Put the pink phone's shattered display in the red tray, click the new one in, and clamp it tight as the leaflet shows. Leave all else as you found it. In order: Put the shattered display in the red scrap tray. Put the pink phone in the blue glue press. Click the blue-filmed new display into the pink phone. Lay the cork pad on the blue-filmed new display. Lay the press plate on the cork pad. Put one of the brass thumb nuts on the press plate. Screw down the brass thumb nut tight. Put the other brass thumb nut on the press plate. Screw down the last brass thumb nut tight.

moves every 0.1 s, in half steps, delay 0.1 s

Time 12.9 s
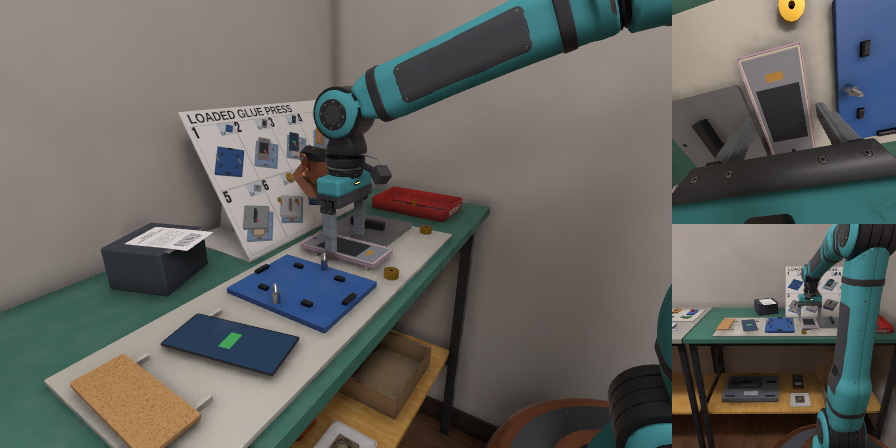C521 R504572416500600500443500418086

R502514500
hold
hold
hold
R502498500500500500487
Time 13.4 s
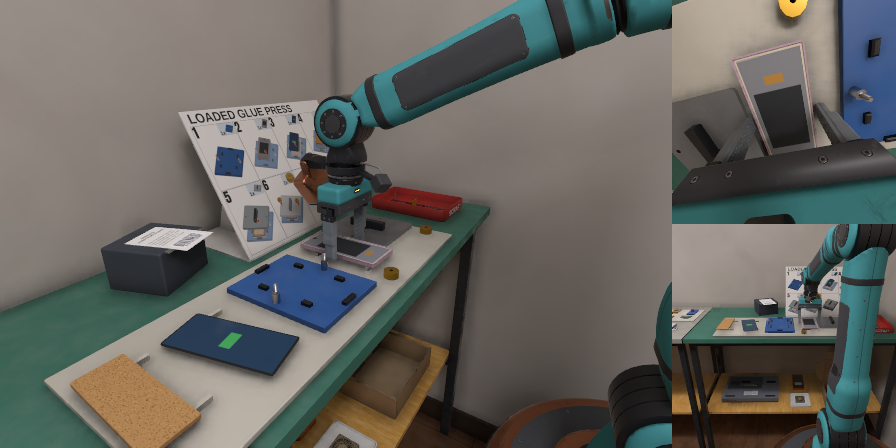C521 R504574416500600500443500418086

hold
hold
R502498500500500500495
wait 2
R499476494
R494454485
R480438457
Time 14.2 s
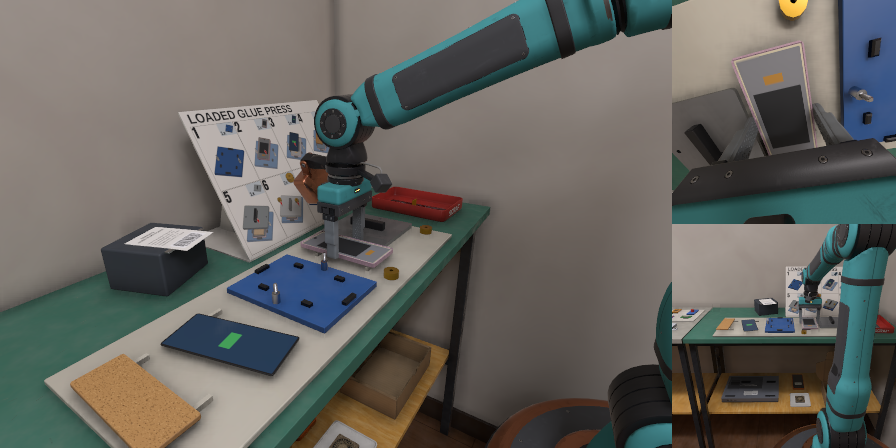C521 R504572416500600500443500418076

R465438430
R449452403500498500500
R441472388
R440488383
R440500385
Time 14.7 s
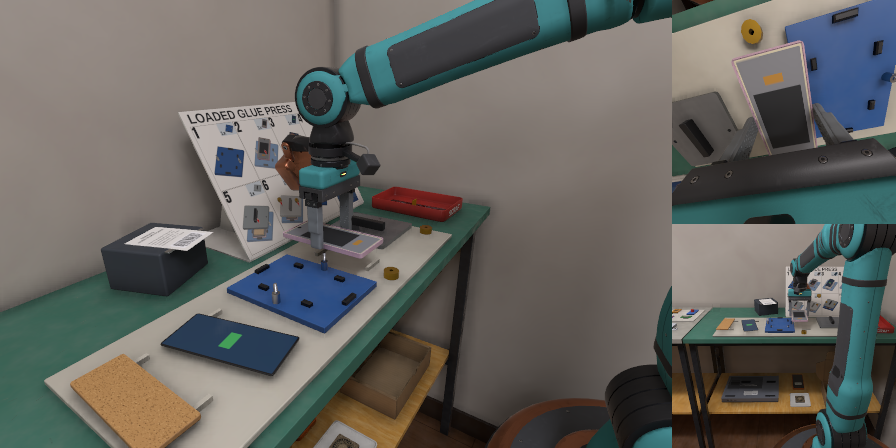C521 R496563400500600501444501417076

R451514403498498500500
R462526427
R479530456
R491528478
R498520492
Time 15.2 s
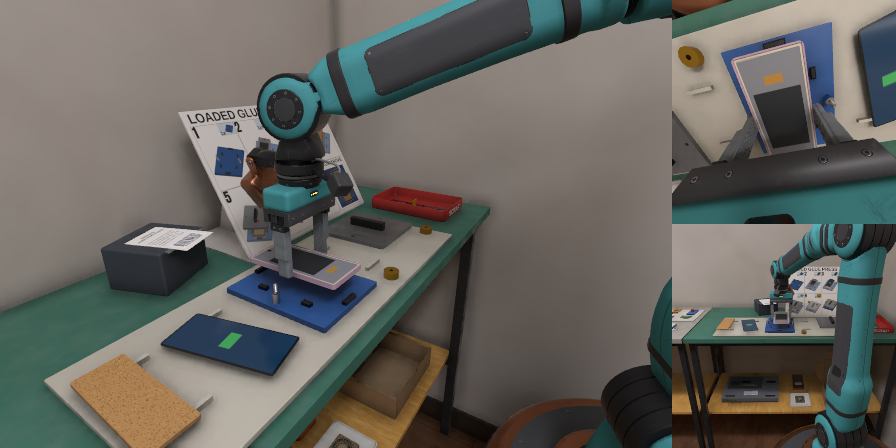C521 R487567383500600500444500417076

R501512498
R502506500
hold
hold
hold
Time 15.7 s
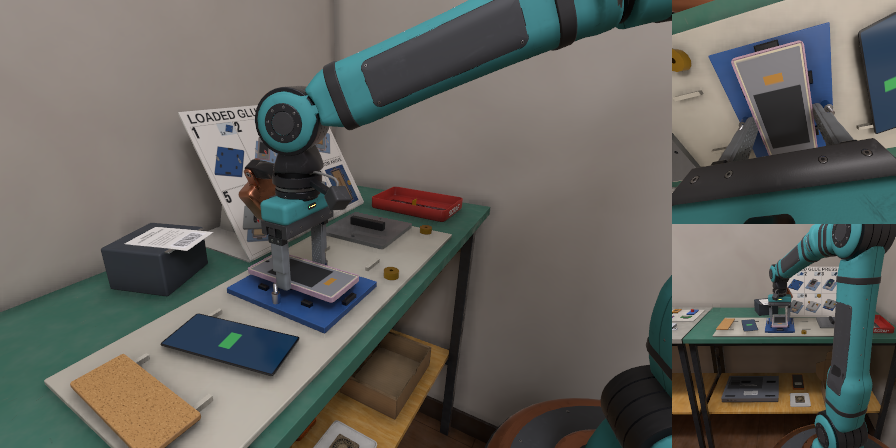C521 R487569383500600500444500417076

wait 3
R502504501
R502512501
R502516501
R500514500
R500508500
R502506500
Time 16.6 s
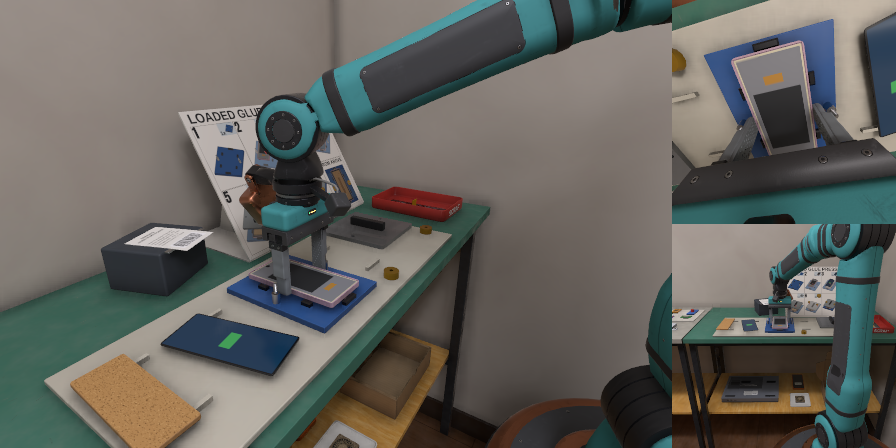C521 R487572383500600500444500417076

hold
hold
hold
R502500500500500500510
R502498500500500500507
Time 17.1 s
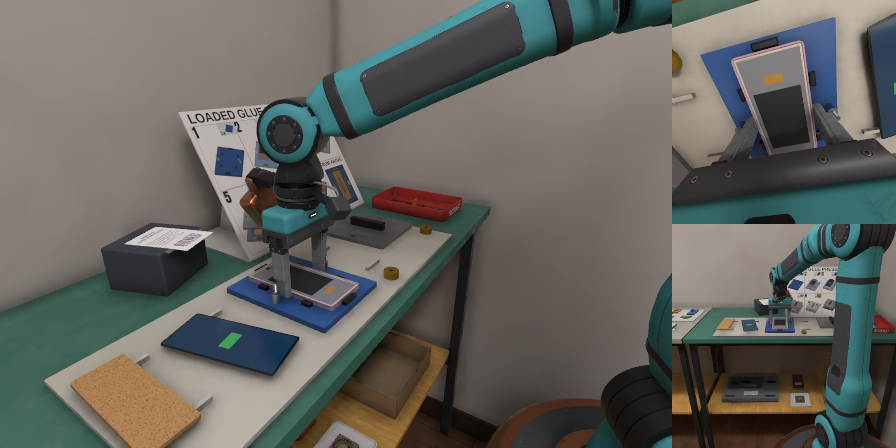C521 R487573383500600500444500417077

hold
hold
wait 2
R502474500
R499448496
R486422475500496500500
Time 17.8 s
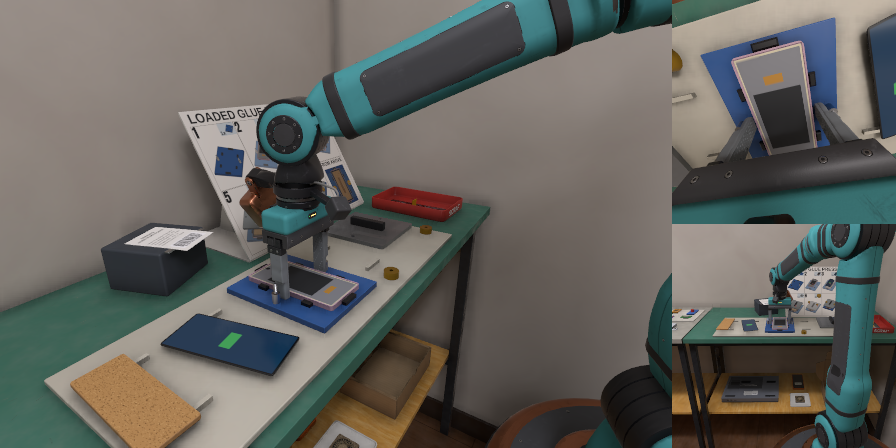C521 R487571383500600500444500417083

R469412448500490500500
R452430417500482500500
R441452395500478500500
R434482382500476500500
R431500381498476500500
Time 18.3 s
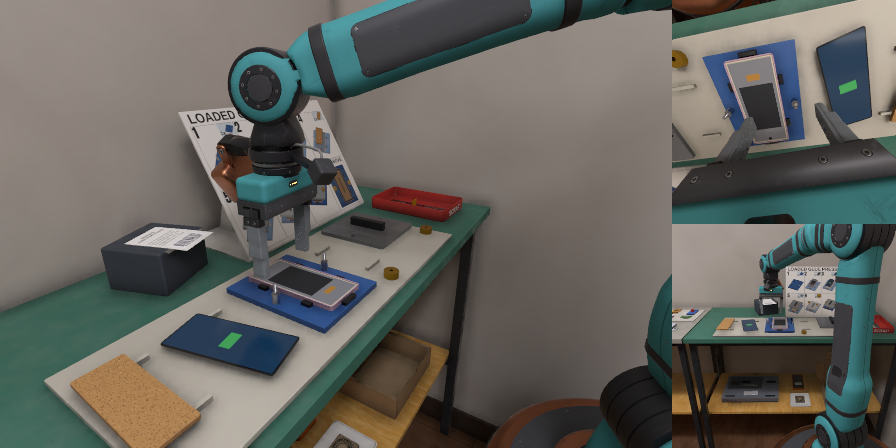C521 R478558369500600501453500412083

R440524393498478500500
R451540411498482500500
R468544442
R482538467498494500500
R495526487
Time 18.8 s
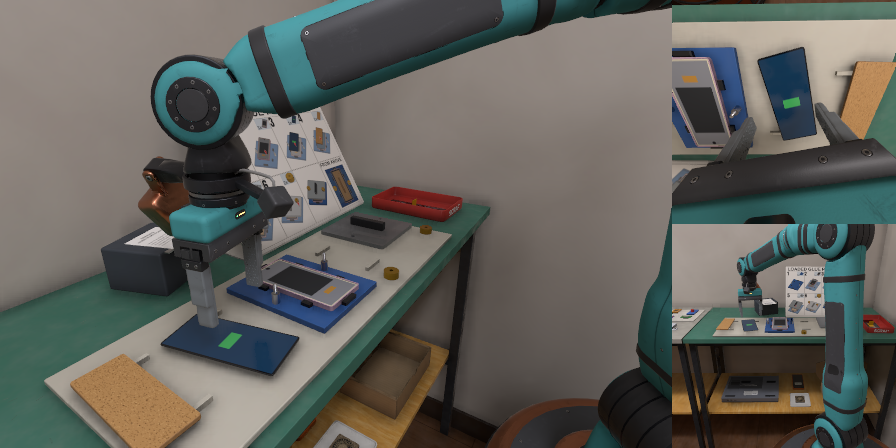C521 R467564350500600500464501407083

R499514496
R502506500
hold
hold
hold
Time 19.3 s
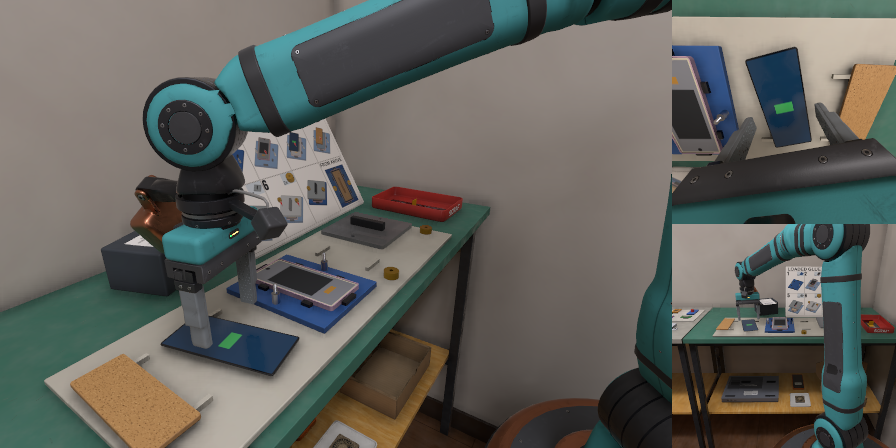C521 R467567349500600500465500406083

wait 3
R504496501
hold
hold
R502498501
hold
hold
R502514501
R502530501
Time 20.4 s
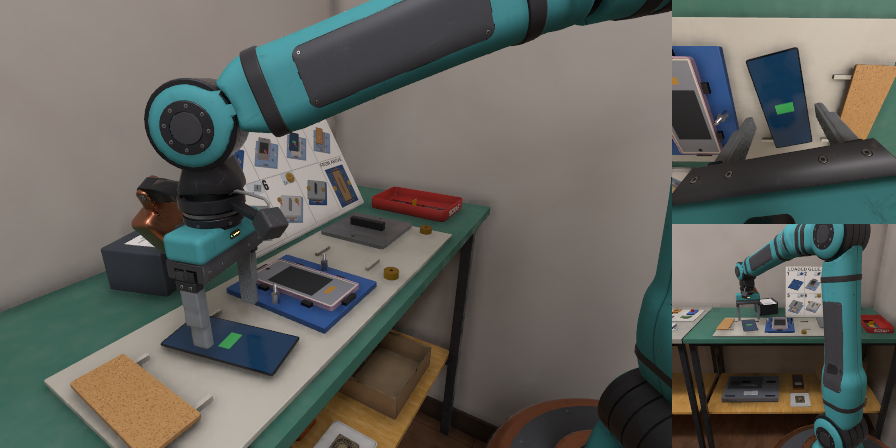C521 R467567350500600500465500406083

R502538501
R500534502
R502522501
R502514500
R502506500
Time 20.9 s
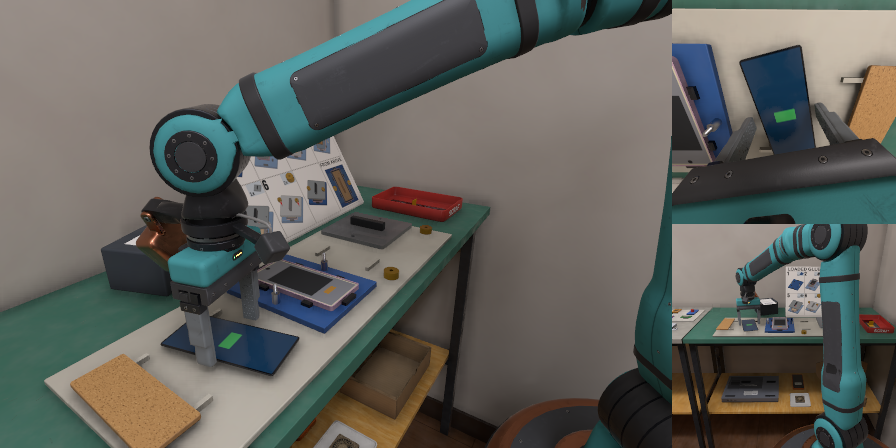C521 R467574350500600500465500406083

hold
hold
R502498501500500500486
hold
hold
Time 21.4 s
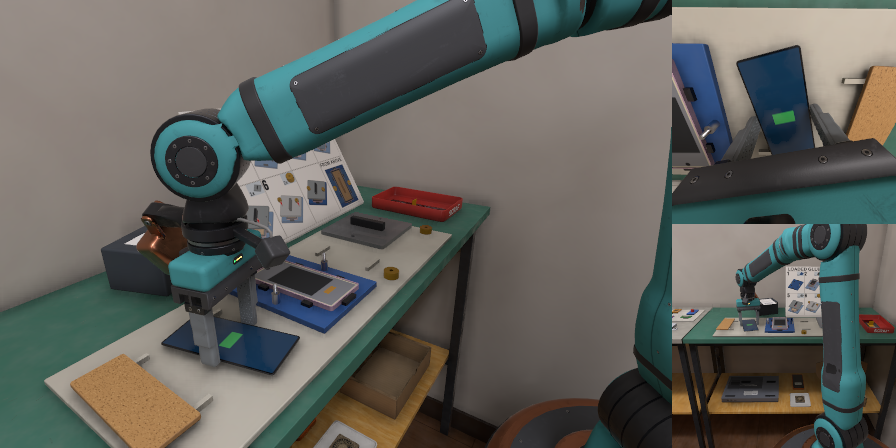C521 R467574350500600500465500406071

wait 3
R505474505
R509452514500502500500
R526434539500508502500
R543432568500514500500
R557446594500518500500
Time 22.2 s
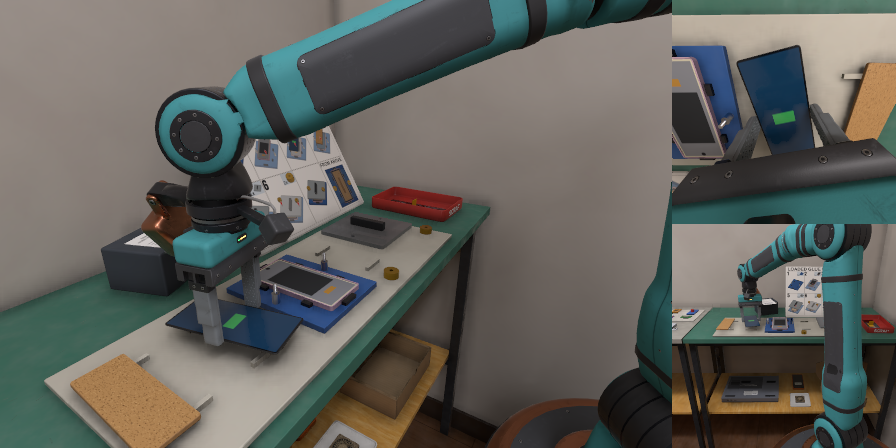C521 R470566355500600500462500408071

R566466608500522500500
R570486617502524500500
R570498617502524500500
R560512601502520500500
R549526577502514500500
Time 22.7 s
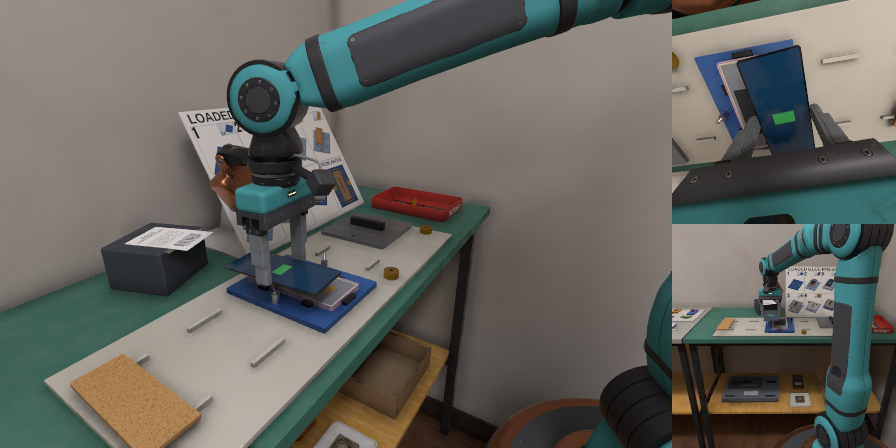C521 R483563377500600499448500415071

R529532547502508500500
R516530523
R506522509
R502514501
hold
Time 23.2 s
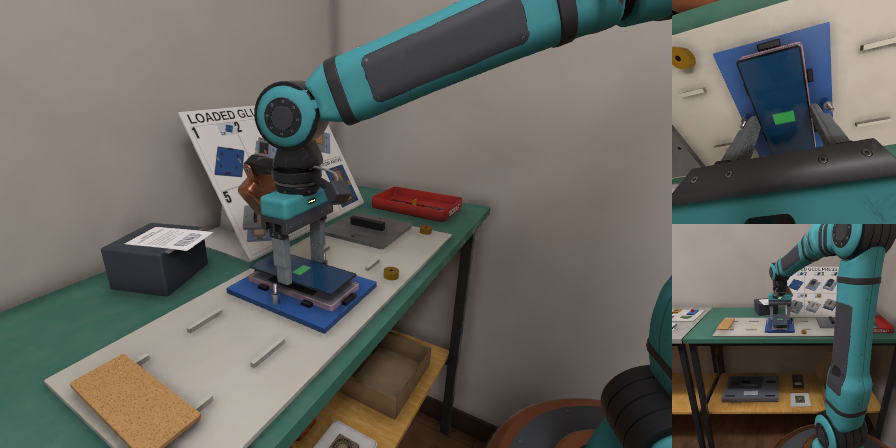C521 R487568383500600500445500417071

hold
hold
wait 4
R502506500
R502512500
R502514500
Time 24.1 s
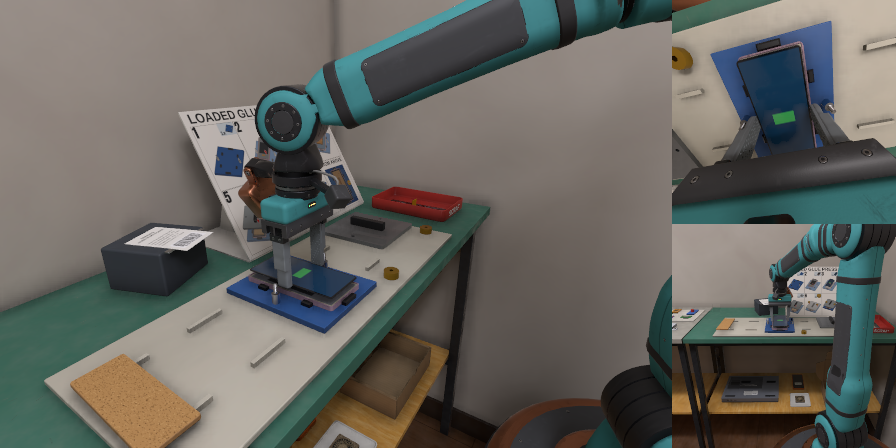C521 R487569383500600500445500417071

R502508500
hold
hold
hold
R502498500500500502509
hold
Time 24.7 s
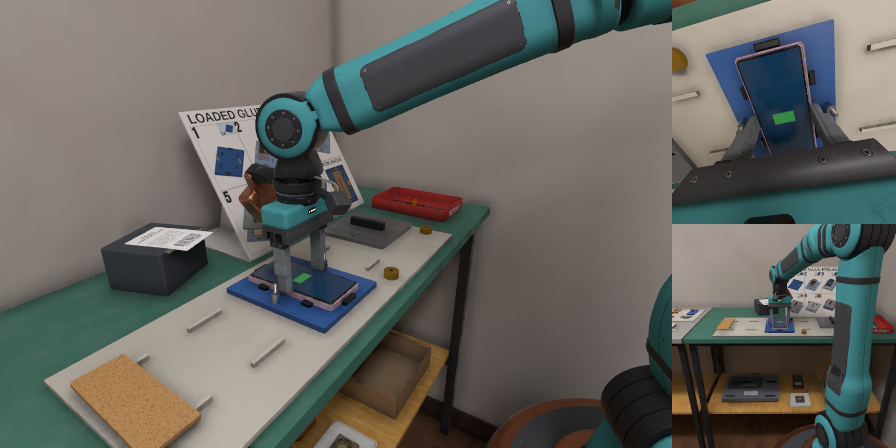C521 R487571383500600500445500417077

hold
hold
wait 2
R502486500
R502476500500500500478
hold
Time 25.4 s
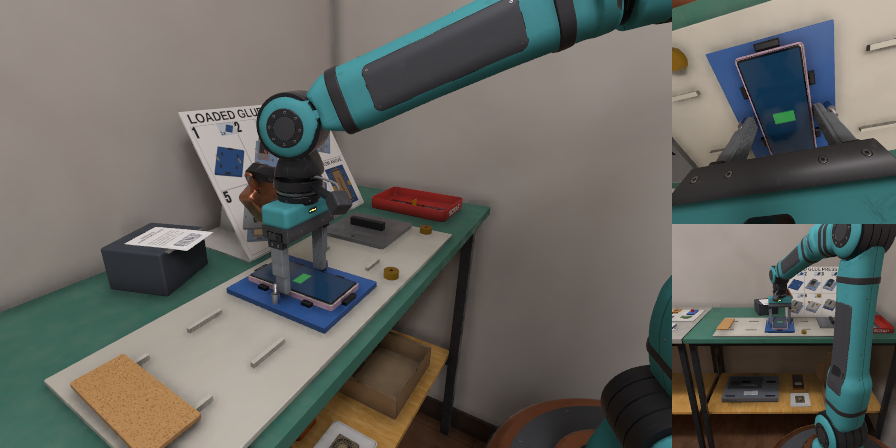C521 R487570383500600500445500417076

R502488501500500500466
R502498501
R502504501
R502510500
R502516500
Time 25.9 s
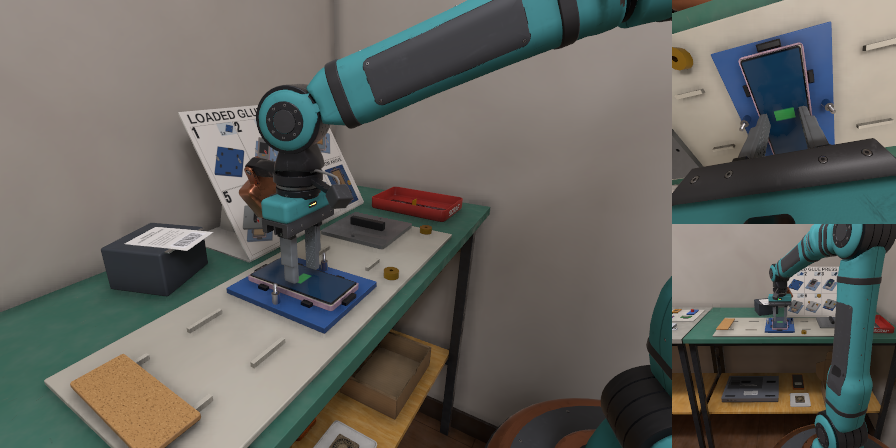C521 R487569383500600500445500417042

R502520500
R500518500
R502520500
R502526500
hold
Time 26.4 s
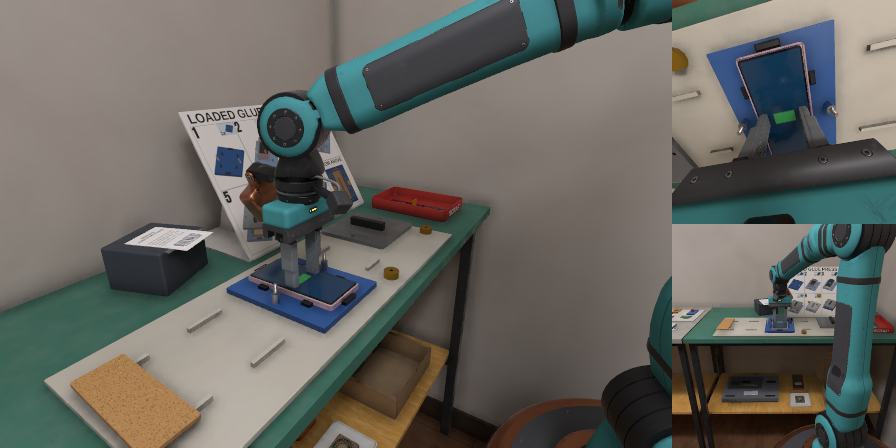C521 R487571383500600500445500417042

hold
hold
R502498500
R497474495500500498503
R480452468
R458436436500502500505
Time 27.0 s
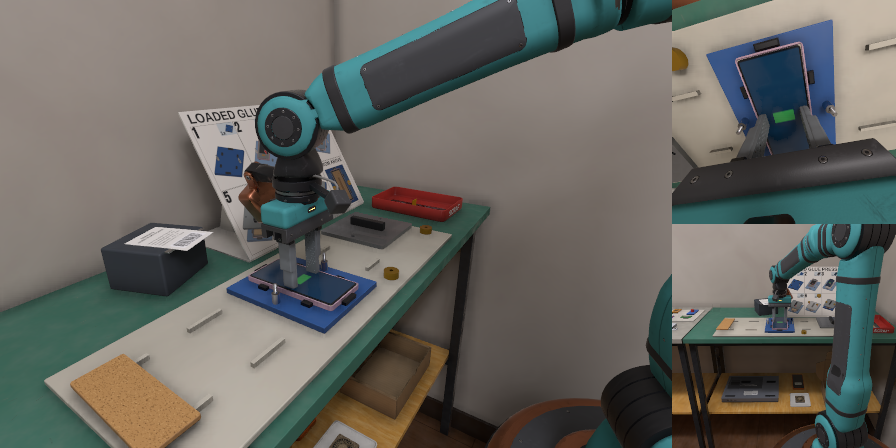C521 R486569382500600500445500417045

R441446405
R427466390500502500504
R423484382498502500500
R421492381498502500505
R420496379
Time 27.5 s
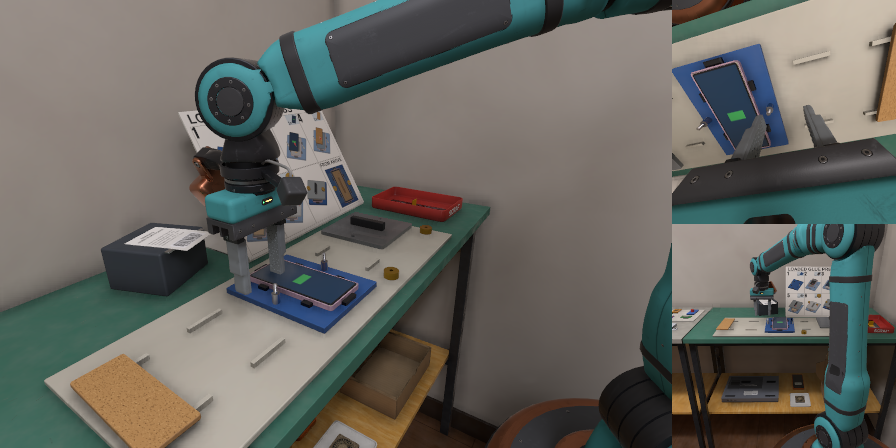C521 R471562360500600500443501418059

R420498379498502500505
R420500377498504500500
R421502381498504500504
R427506390
R437512404
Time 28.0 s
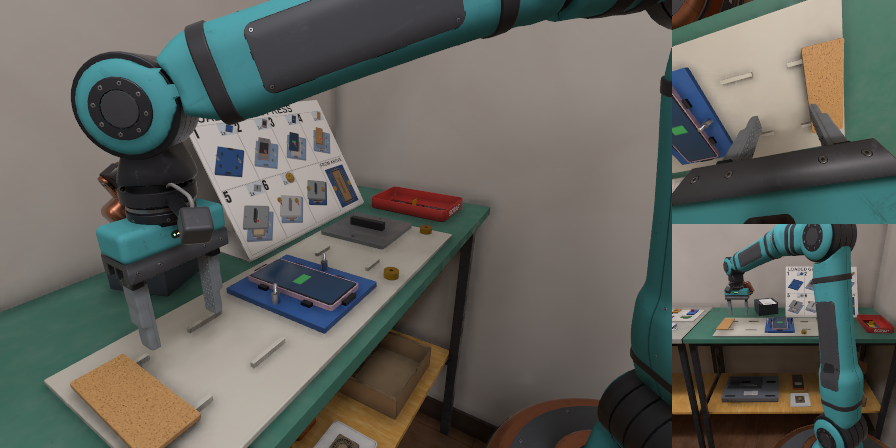C521 R456562338501600500442501419068

R455516430
R473518455499502502500
R487516480
R496508491
R500504498
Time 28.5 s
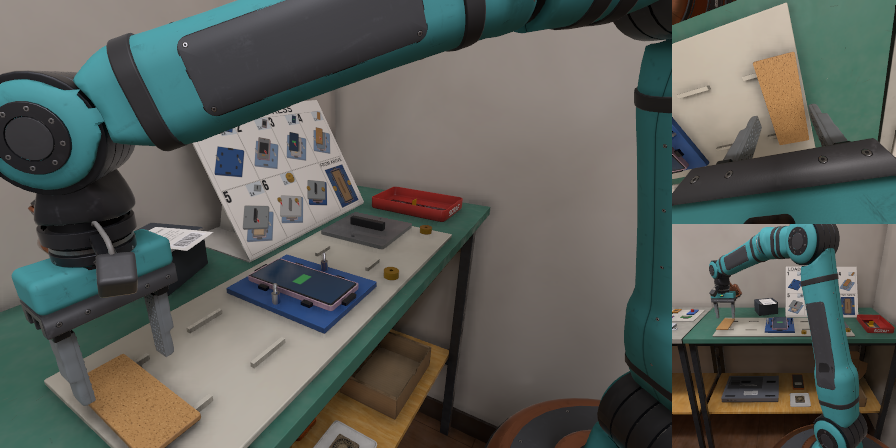C521 R448566326500600500441500419068

hold
hold
hold
R502514501
R502530501
R502538501
